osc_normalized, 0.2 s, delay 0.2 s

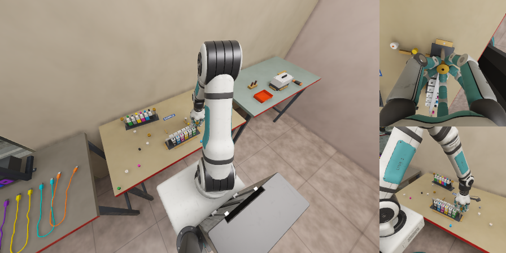R 454 -202 107, 0 0 -100, -74 67 0, 22, tips 0 -19 147, 19 -6 148, 12 16 147, -11 16 147, -19 -6 147. Base. Camera 3 147 861, 49 -31 -82, -53 -85 0

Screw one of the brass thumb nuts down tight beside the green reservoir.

[-0.002, -0.002, -0.001, 0.001, 0.003, -0.601, 0.95, 0.000, 0.068, -0.042, -0.098, 0.032, -0.062, -0.061, -0.085, -0.062, 0.056, -0.083, -0.067, 0.099, 0.030, -0.066, 0.000, 0.000, 0.000]
